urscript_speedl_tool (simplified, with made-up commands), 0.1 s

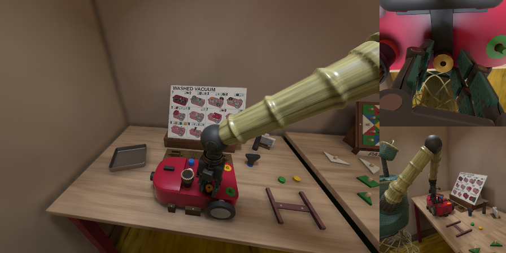R 75 471 322, 0 100 0, 90 0 -44, 38. Base. Camera 625, 0 52 85, 100 0 0

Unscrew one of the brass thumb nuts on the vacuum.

speedl(in_tool([0.000, 0.001, 0.004, 0.04, -0.01, 2.04]), a=5)
rq_move(169)
set_base([0.000, 0.000, 0.00])
